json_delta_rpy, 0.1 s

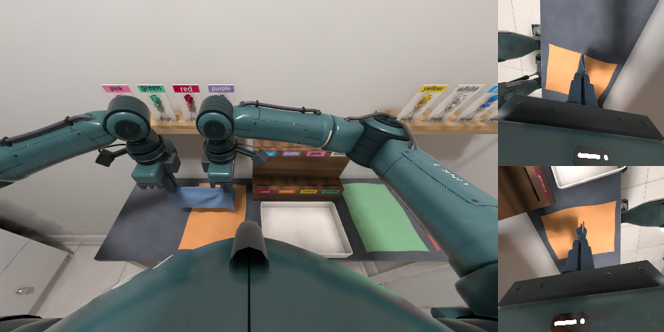R 365 58 176, 0 0 -100, -100 1 0, 3. L 364 205 178, 1 -1 -100, 100 0 1, 3. Base. Head 0 48. Camera 108 0 544, 67 0 -74, 0 -100 0

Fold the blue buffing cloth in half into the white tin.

{"right": {"grip": 0.00}, "left": {"grip": 0.00}, "base": {"forward": 0.0, "left": -8.6, "turn_left": 0.0}}
